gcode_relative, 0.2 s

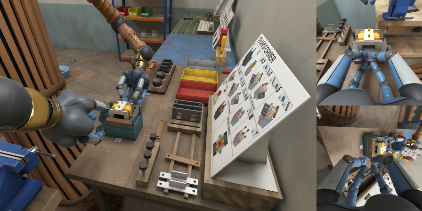R 476 -236 184, -6 70 -71, 66 56 50, 21, tips 0 -20 179, 20 0 179, 0 20 179, -20 0 179. L 454 7 88, 7 -88 -46, -68 -39 63, 20, tips 0 19 177, 19 2 177, -4 -20 179, -20 -3 179. Base. Camera 788 -573 542, -27 77 -58, 95 32 0

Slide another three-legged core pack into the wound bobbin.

T1 G91 G1 X0.0 Y0.0 Z0.0 A0.0 B0.0 C0.0 S21.7
T2 G91 G1 X-0.7 Y14.3 Z10.6 A0.0 B0.0 C0.0 S20.4
T2 M100 (index) -1.4 -0.4 0.5
T2 M100 (ring) -1.1 0.5 -0.1
